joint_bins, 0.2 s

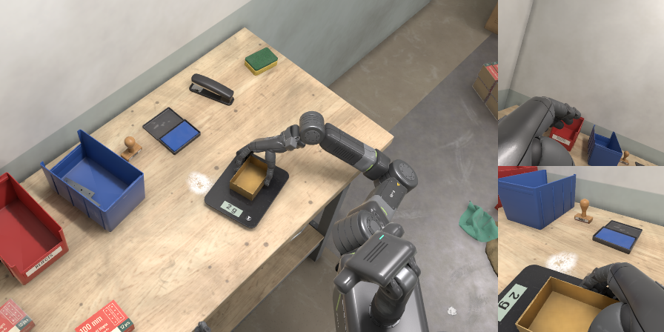R joints 134 136 -101 124 90 -72 30, 276 -492 46, 27 47 -84, 87 -50 1, 76, tips 15 -1 125, 21 91 126, 4 90 125, -13 89 121, -27 88 109. L joints 79 33 -8 129 79 -84 85, 359 80 381, 5 -91 -40, -93 10 -35, 96, tips 15 12 123, 21 -106 124, 4 -106 125, -13 -107 122, -28 -104 102. Torso joints 225. Camera 416 430 1494, -8 -55 -83, -100 3 7

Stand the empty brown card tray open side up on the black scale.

128 128 128 128 128 128 128 214 128 127 129 128 129 128 128 128 128 128 129 128 129 128 128 128 128 128 128 128 128 128 255 128 128 128 128 128 128 128 128 128 128 128 128 128 128 128 128
